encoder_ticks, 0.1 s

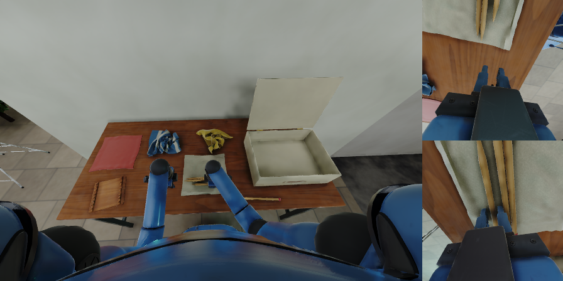R joints -31 3 93 0 -96 -58, 400 -24 16, 0 0 -100, 100 -2 0, 24. L joints -3 -9 120 0 -108 -86, 383 198 99, 5 0 -100, -100 0 -5, 23. Torso joints 740. Base. Camera 104 -3 858, 60 -2 -80, -4 -100 0
1697,2077,3109,2048,956,1390,24,2009,1950,3414,2046,815,1065,23,740,0,0,2048

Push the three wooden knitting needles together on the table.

1697,2077,3110,2048,956,1390,16,2009,1950,3414,2046,815,1065,23,740,0,0,2048
